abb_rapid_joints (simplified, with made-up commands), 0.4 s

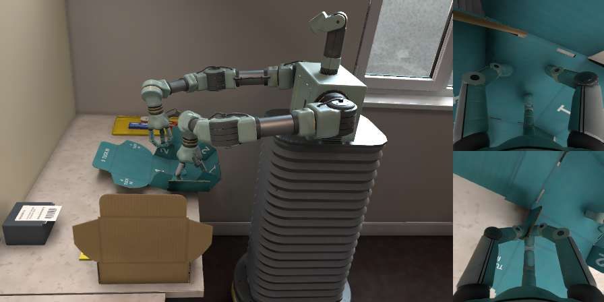R joints 81 16 -85 47 -131 116 83, 607 -167 851, -19 0 -98, 1 100 0, 0, tips 0 -9 143, 5 4 141, -5 5 141. L joints 84 10 -105 84 -120 86 99, 503 3 796, 1 -1 -100, 66 75 0, 64, tips 0 39 145, 33 -18 144, -37 -20 145. Torso joints 338. Base. Camera 547 1366 1627, -12 -88 -46, -99 9 8
T_ROB_R: MoveAbsJ [81.1,15.6,-85.3,47.0,-131.1,116.4,83.1], v10, fine, tool0;
T_ROB_R: g_MoveTo 0.0;
T_ROB_R: Set_thumb [0.0,-8.7,142.8];
T_ROB_R: Set_index [5.4,4.5,141.2];
T_ROB_R: Set_middle [-5.3,4.7,141.4];
T_ROB_L: MoveAbsJ [84.1,10.5,-105.5,84.2,-119.7,85.9,99.3], v10, fine, tool0;
T_ROB_L: g_MoveTo 63.5;
T_ROB_L: Set_thumb [0.0,38.9,144.9];
T_ROB_L: Set_index [33.4,-18.5,144.3];
T_ROB_L: Set_middle [-37.1,-20.2,145.0];
Set_torso [338.3];
Set_base [0.0,0.0,0.0];

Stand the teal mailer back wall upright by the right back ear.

T_ROB_R: MoveAbsJ [80.3,18.6,-84.1,54.2,-132.1,115.3,87.9], v80, fine, tool0;
T_ROB_R: g_MoveTo 29.8;
T_ROB_R: Set_thumb [0.0,15.7,125.1];
T_ROB_R: Set_index [-22.2,-12.7,114.3];
T_ROB_R: Set_middle [22.7,-13.3,113.4];
T_ROB_L: MoveAbsJ [82.9,10.4,-106.1,83.4,-120.0,85.3,99.2], v20, fine, tool0;
T_ROB_L: g_MoveTo 73.7;
T_ROB_L: Set_thumb [0.0,45.1,146.4];
T_ROB_L: Set_index [38.8,-21.7,146.5];
T_ROB_L: Set_middle [-39.1,-22.6,146.0];
